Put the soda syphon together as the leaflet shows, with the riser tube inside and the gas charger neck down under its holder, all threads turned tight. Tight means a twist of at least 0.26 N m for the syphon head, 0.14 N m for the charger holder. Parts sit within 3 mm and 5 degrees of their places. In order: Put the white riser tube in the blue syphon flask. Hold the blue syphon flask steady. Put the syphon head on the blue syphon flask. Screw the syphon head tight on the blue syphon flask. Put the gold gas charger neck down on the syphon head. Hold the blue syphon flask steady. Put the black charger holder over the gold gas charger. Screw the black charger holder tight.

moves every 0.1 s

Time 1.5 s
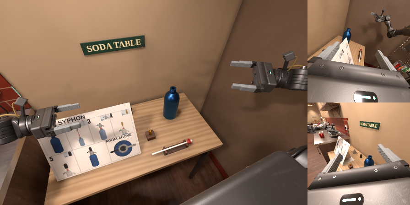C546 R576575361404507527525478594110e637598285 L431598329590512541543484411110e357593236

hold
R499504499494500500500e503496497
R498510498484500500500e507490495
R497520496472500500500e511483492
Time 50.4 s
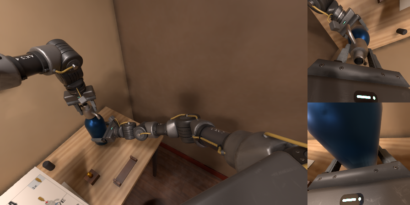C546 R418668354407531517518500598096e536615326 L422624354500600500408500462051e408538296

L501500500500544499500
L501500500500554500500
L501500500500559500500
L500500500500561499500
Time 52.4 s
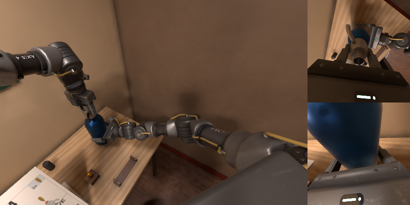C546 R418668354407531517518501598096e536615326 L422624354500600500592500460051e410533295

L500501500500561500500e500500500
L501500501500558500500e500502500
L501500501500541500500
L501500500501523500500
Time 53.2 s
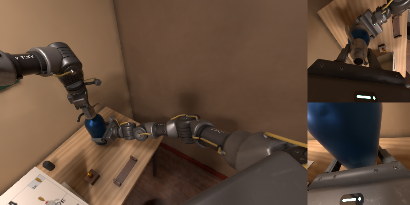C546 R418668354407531519520500598096e536616326 L422624354500600500537500407051e410532295

hold
hold
R500499499500498500514 L500500500501502500523
hold
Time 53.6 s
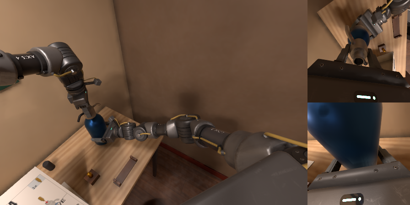C546 R418668355407531519520500598096e536616326 L422624354500600500537500407051e410532295

hold
hold
hold
hold
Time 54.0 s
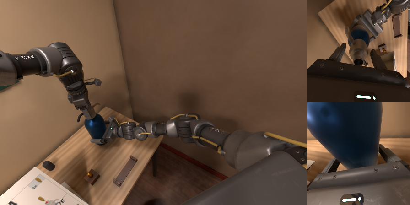C546 R418667354407531517518501598110e536615326 L422624354500600501535501406074e409532295

R507497498 L500492499
R519491496 L500478499
R531486494 L500464500
R537484494 L501457500
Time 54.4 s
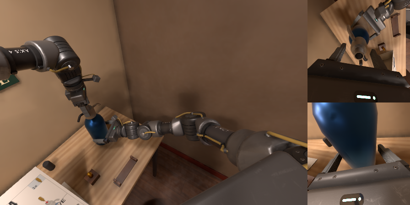C546 R424665353407531517518500598110e544615328 L422618354500600501535501406074e410528294

R538484492 L501457500
R535485491500499499500 L500464499
R529488483500497497460 L500476499
R520492471500494494460 L500488500
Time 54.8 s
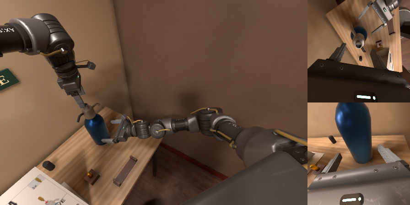C546 R436659350407532517518500598110e560612332 L422604354500600501535501406074e411519292

R512496454500492491460 L500497500
R505499441499490489500
R500501432499488487460
R496502429499487488470
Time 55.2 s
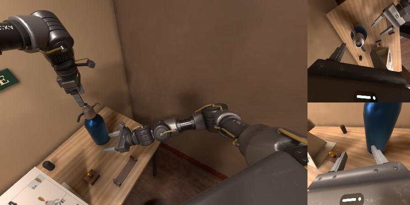C546 R440658329411545505505499600070e563609334 L422603354500600501535501406074e412519292

R493502431500487489500
R491504436499488491500
R489506450500491493500
R488509466500494495500
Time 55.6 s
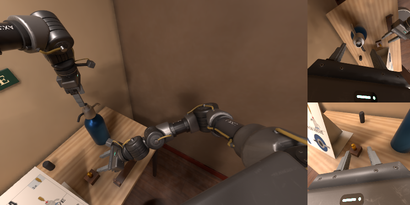C546 R438659307417555492491500600050e553609334 L422603354500600501535501406074e412519292

R490508484500497498500
R494505494
hold
hold
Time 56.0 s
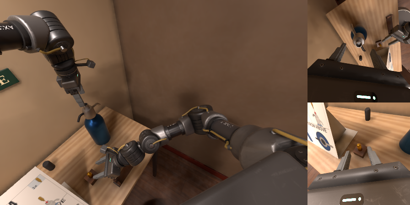C546 R435662300419557489487500599050e549611333 L422603354500600501535501406074e412519292

hold
hold
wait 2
R500500500 L499500500
hold
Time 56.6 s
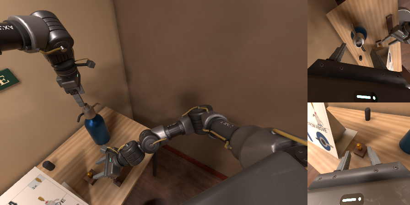C546 R435662300419557489487500599050e549610333 L422603354500600501535501406074e412519292

hold
hold
R492508499
R485516498500499500500
R480521497
